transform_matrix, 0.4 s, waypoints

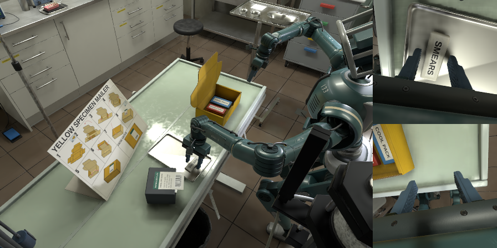R 462 -114 126, 17 15 -97, 4 -99 -14, 66. L 474 464 19, 1 21 -98, 100 -9 -1, 48. Base. Camera 158 1011 909, 38 -59 -72, -84 -54 0
right matrix: 0.984 0.042 0.172 0.462 0.017 -0.989 0.145 -0.114 0.177 -0.140 -0.974 0.126; gripper: 0.066
left matrix: 0.085 0.996 0.008 0.474 0.975 -0.085 0.206 0.464 0.205 -0.010 -0.979 0.019; gripper: 0.048
base: 0.000 0.000 0.000

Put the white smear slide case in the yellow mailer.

right matrix: 0.983 0.043 0.178 0.463 0.018 -0.990 0.141 -0.114 0.182 -0.135 -0.974 0.127
left matrix: 0.085 0.996 0.009 0.474 0.975 -0.085 0.206 0.464 0.206 -0.009 -0.979 0.020; gripper: 0.028
